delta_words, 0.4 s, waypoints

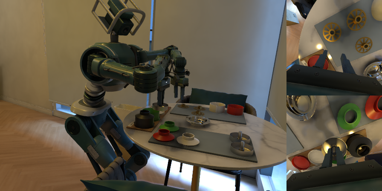R 100 303 1109, 0 100 0, -46 0 -89, 13. L 231 325 1340, 6 100 4, 54 0 -84, 44. Base. Camera 1159, 1 24 97, 100 -4 0

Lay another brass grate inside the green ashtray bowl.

R left 18 away 14 tipaway 0 close 4 L right 42 down 8 away 49 tipnear 2 tipleft 3 B500500500
